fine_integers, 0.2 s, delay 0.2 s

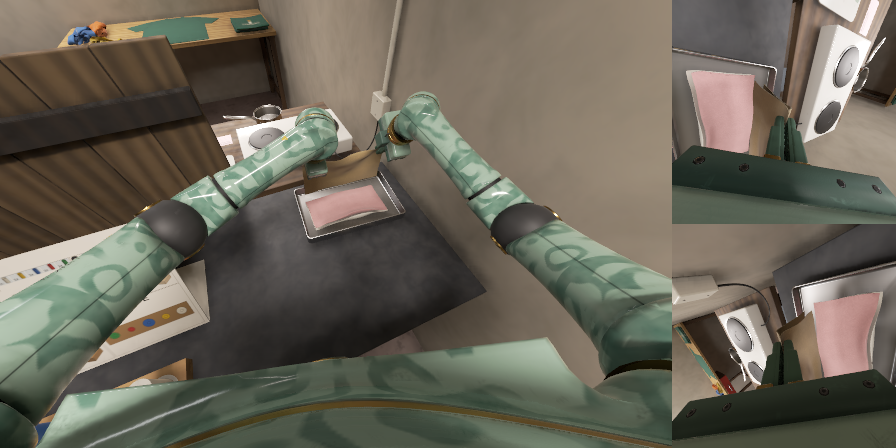R 673 -194 205, 58 14 -80, -79 -16 -59, 3. L 626 15 204, 57 11 -81, 80 16 58, 3. Base. Head -6 55. Camera 124 -7 627, 57 -6 -82, -10 -99 0
67285,-19449,20469,-20120,16298,-5227,276,62557,1535,20428,16972,20611,6619,288,0,0,0,-1010,9643

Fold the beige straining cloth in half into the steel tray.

67198,-19477,20533,-20106,16290,-5237,532,62464,1497,20490,16966,20602,6634,589,452,94,-39,-1018,9644
